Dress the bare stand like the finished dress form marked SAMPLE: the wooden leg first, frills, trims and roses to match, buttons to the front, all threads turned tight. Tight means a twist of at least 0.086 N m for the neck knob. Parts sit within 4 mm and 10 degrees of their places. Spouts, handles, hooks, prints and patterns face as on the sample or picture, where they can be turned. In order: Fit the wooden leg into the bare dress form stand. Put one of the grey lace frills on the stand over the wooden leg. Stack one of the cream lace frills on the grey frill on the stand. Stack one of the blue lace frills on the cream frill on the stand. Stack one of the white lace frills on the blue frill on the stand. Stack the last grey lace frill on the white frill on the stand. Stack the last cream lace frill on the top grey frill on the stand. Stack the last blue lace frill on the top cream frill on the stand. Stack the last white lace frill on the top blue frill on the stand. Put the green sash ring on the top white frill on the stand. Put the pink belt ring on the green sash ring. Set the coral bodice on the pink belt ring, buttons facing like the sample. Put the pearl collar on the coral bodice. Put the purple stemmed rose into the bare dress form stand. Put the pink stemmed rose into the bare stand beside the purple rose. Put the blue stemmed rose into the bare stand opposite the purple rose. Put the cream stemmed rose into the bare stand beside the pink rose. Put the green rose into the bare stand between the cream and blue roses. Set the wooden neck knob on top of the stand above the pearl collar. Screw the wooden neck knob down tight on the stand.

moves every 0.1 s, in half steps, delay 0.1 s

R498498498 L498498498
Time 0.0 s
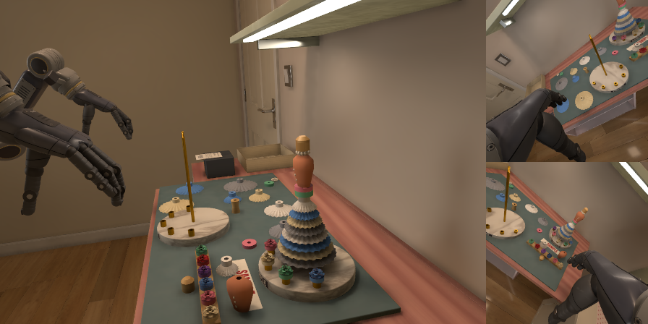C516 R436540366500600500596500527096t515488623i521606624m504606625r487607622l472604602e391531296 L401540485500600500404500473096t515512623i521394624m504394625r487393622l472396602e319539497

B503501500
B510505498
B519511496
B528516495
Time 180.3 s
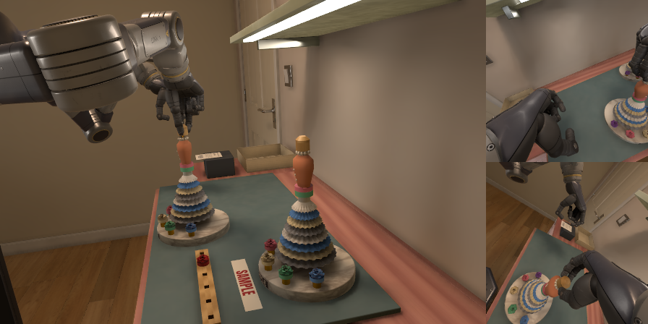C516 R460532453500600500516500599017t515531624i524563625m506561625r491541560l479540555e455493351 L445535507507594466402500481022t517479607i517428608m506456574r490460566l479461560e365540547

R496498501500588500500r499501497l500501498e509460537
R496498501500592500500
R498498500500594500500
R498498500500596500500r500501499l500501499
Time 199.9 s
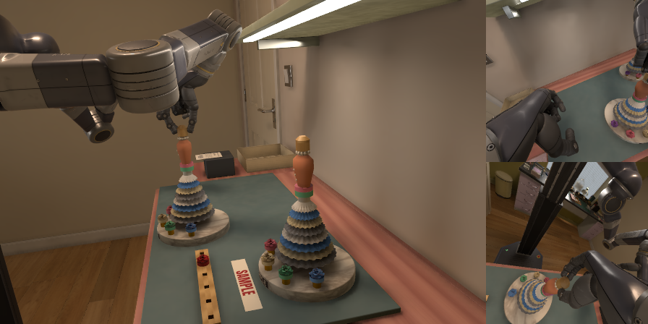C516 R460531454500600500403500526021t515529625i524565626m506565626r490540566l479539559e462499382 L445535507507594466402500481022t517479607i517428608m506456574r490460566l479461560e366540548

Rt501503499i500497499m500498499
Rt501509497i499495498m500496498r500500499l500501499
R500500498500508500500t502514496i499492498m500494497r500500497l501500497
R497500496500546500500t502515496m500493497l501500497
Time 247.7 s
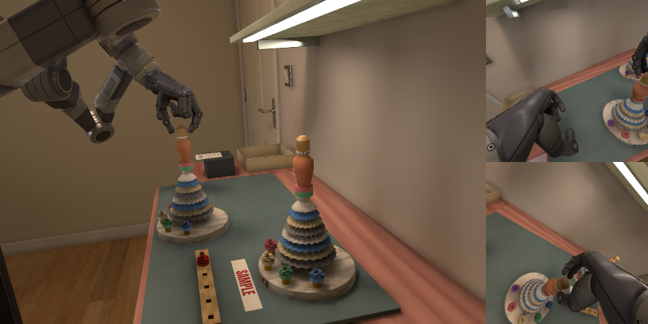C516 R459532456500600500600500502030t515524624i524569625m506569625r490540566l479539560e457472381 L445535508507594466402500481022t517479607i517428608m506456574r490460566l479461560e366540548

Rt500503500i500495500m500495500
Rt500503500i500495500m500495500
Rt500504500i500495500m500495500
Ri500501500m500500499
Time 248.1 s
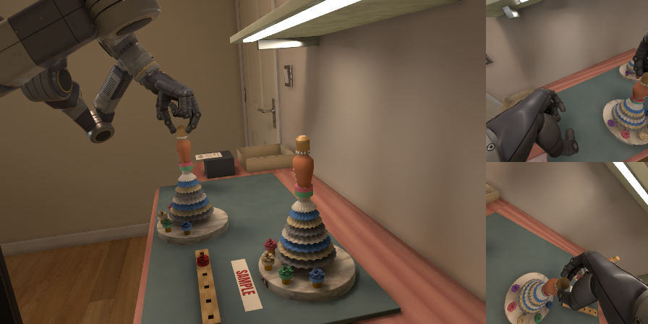C516 R459532456500600500600500502021t515527624i524564626m506564625r490540566l479539560e457472381 L445535508507594466402500481022t517479607i517428608m506456574r490460566l479461560e366540548

Rt500503499i500498499m500498499
Rt500509498i499494498m500495498r500500498l500500498
Rt501515496i499490497m499491497r500500497l501500497
Rt501515495
R498498498500514500500t501516495i498490497m499491496r500500497l501501497
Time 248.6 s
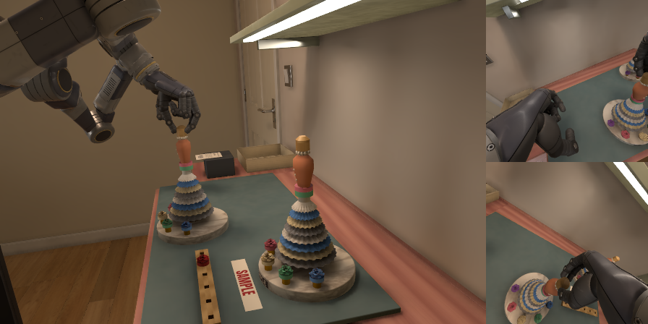C516 R459532456500600500600500502018t515530624i524562625m506562625r490540563l479539557e457472381 L445535508507594466402500481022t517479607i517428608m506456574r490460566l479461560e366540548

R498498498500540500500r500500497
R498498498500558500500m500491497r500500497l500500498e496496557
R498498498500564500500t504516496r500500497l500500498
R497498496500550498500
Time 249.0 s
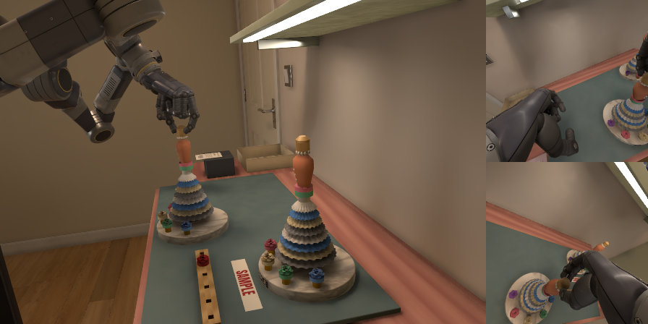C516 R459532456500600500596501470017t511530624i524561625m506563625r490540560l479540555e457472389 L446535508507594466402500480022t517479607i517428608m506456574r490460566l479461560e366540548

Rt508515496m500490496r500501497l500501498
R497498494500506500500
Rt510516495m499489495l500501498
R497498496500500500500r499501499
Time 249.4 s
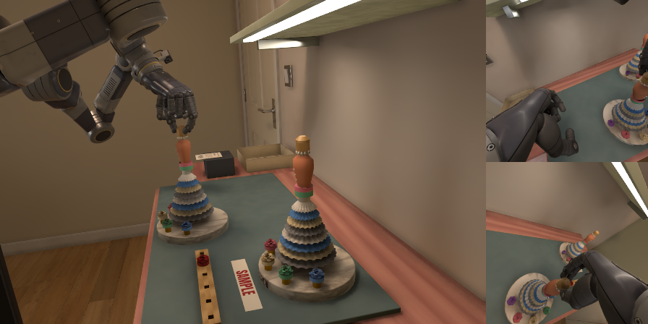C516 R459532456500600500589500455017t511530624i524561625m507563626r491541557l479541552e456473394 L445535508507594466402500480022t517479607i517428608m506456574r490460566l479461560e366540548

Rt505508498i499496499m500495498r500501500
R497498496500498500500t499500500i500499500m501500500r500500501l500500501
R497498496500496500500t500499500i500501500m501502500
Rt500498500i500503500m500503500
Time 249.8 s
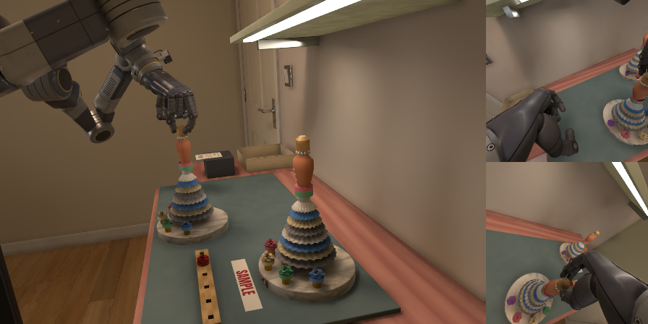C516 R459532456500600500590500456019t510529624i525562625m507564626r490542557l478541552e456473394 L445535508507594466402500481022t517479607i517428608m506456574r490460566l479461560e366540548

R497496496500494500500t501497500i500504500m500504500
R498492498500488500500t502492500i500508500m500508500r500499502l500500501
R498486498500482500500t503485501i499516500m500515500r500498503l500500503
R499482496500474500500t503482501i499520500m500518500r500498503l501498505e496484474
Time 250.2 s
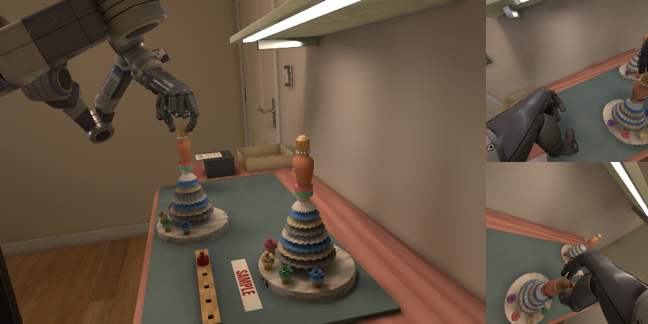C516 R459530456500600500593500463032t511523624i525569626m507571626r490541559l478541553e456472393 L445535507507594466402500481022t517479607i517428608m506456574r490460566l479461560e366540548

R499478496502468500500t502487500r500500505e499492468
R498478498502466500500t502493500l500500502e503504467
R497480496500470500500r500501503l500500502e504506471
R497480494500478500500t501499500e505508475
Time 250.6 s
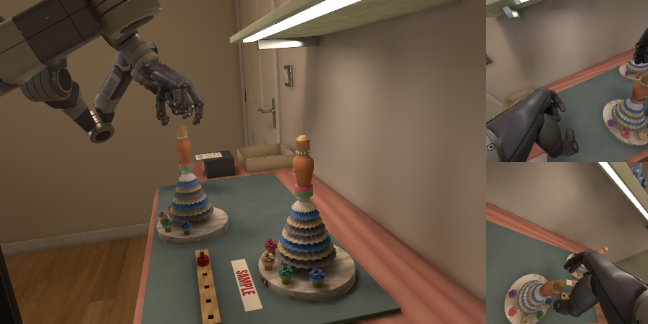C516 R459526456500600500599500486064t514507625i524586625m507586626r491540564l479540557e456471386 L445535507507594466402500481022t517479607i517428608m506456574r490460566l479461560e366540548

R493482481500480500500r500500502e503508465
R488486459500478500500l500500501
R483492438500474500500
R477496424500468500500
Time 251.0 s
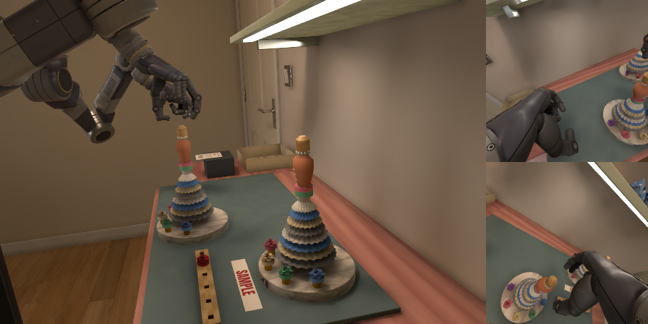C516 R457523450500600500600500503065t515507625i524587625m507586626r491540566l479539559e457472378 L445535508507594466402500480022t517479607i517428608m506456574r490460566l479461560e366540548

R477498420500464500500
R479496424500466500500e481544394
R481494436500472500500e477542410
R486494456500480500500
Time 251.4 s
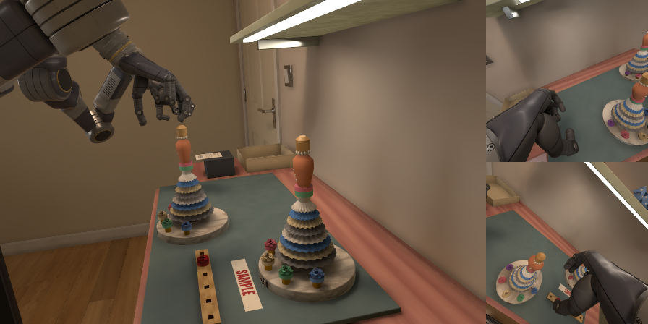C516 R453522434500600500596500529065t515507625i524587625m507586626r491540566l478539559e453478355 L445535507507594466402500481022t517479607i517428608m506456574r490460566l479461560e366540548

R490496475500488500500
R496498488
hold
R498500500
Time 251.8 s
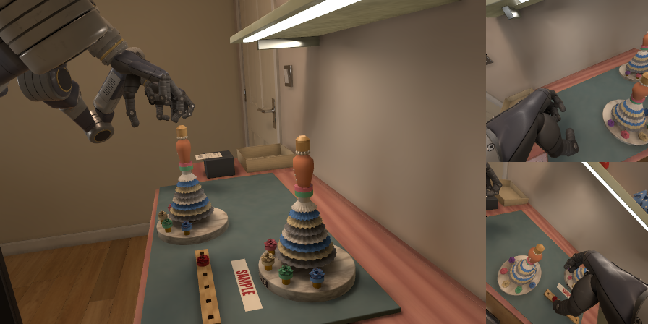C516 R451521429501600500593499536065t515507625i524587625m507586626r491540566l478539559e450483345 L445535507507594466402500480022t517479607i517428608m506456574r490460566l479461560e366540548

hold
hold
hold
hold
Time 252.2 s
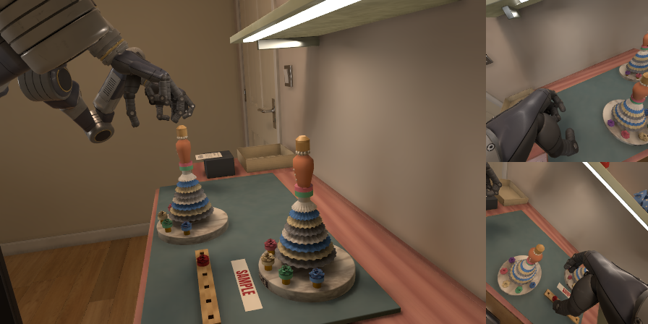C516 R451521429500600500593499536065t515507625i524587625m507586626r491540566l478539559e450483345 L445535507507594466402500481022t517479607i517428608m506456574r490460566l479461560e366540548

hold
hold
hold
hold
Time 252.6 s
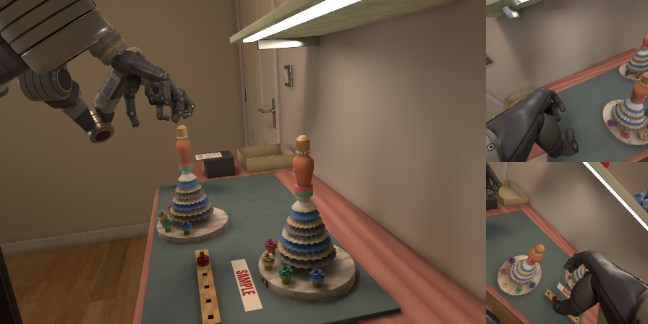C516 R451521429500600500593500536065t515507625i524587625m507586626r491540566l478539559e450483345 L445535507507594466402500481022t517479607i517428608m506456574r490460566l479461560e366540548

done
